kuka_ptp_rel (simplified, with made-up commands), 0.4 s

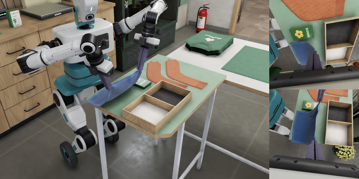R joints 108 37 -83 77 -62 100 -54, 497 -150 148, -7 34 -94, 98 19 -1, 3. L joints 133 35 -112 96 -46 74 -25, 450 82 148, 5 -34 -94, 98 19 -1, 2. Torso joints 214. Base. Camera 1333 -694 777, -64 54 -55, 64 76 -1

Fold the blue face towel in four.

R: PTP_REL {A1 -1.12, A2 -2.08, A3 -0.49, A4 -3.76, A5 -1.16, A6 -0.41, A7 -2.26}
R: GRIP(0.5)
L: PTP_REL {A1 -2.07, A2 -0.74, A3 -0.31, A4 -2.66, A5 -0.82, A6 -0.11, A7 -1.99}
L: GRIP(0.3)
